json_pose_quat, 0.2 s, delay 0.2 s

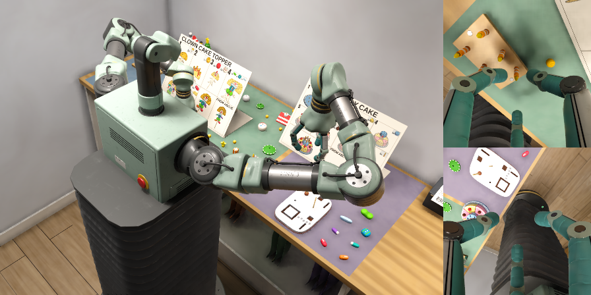R 331 -328 1172, 0 0 -100, -100 -5 0, 53, tips 0 -35 147, 30 17 147, -30 18 146. L 407 300 833, 0 0 -100, 99 -10 0, 58, tips 0 23 147, 20 -12 147, -56 -33 147. Base. Camera -528 -752 2018, 54 49 -68, 70 -72 4
{"right": {"position": [0.331, -0.328, 1.172], "rotation": [0.002, -0.724, 0.689, -0.001], "gripper": 0.053, "thumb": [0.000, -0.035, 0.147], "index": [0.030, 0.017, 0.147], "middle": [-0.030, 0.018, 0.146]}, "left": {"position": [0.407, 0.300, 0.833], "rotation": [0.000, 0.743, 0.669, 0.002], "gripper": 0.058, "thumb": [0.000, 0.023, 0.147], "index": [0.020, -0.012, 0.147], "middle": [-0.056, -0.033, 0.147]}, "base": [0.000, 0.000, 0.000]}

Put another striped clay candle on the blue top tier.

{"left": {"position": [0.407, 0.300, 0.822], "rotation": [0.001, 0.743, 0.669, 0.003], "thumb": [0.000, 0.022, 0.146], "index": [0.019, -0.012, 0.147], "middle": [-0.056, -0.032, 0.147]}}
